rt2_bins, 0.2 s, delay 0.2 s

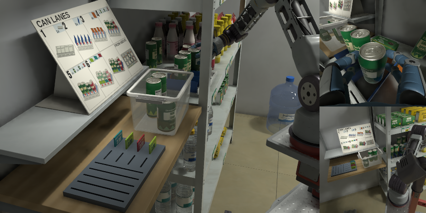R 265 -621 121, 89 -28 -36, -30 -95 0, 58, tips 18 -37 146, 18 37 146, -18 37 146, -18 -36 146. Base. Camera 1387 407 600, -59 -68 -44, -75 66 -1

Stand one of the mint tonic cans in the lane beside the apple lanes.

0 133 120 123 128 128 128 168 128 128 128 128 128 128 128 128 128 128 128 128 128 128 128
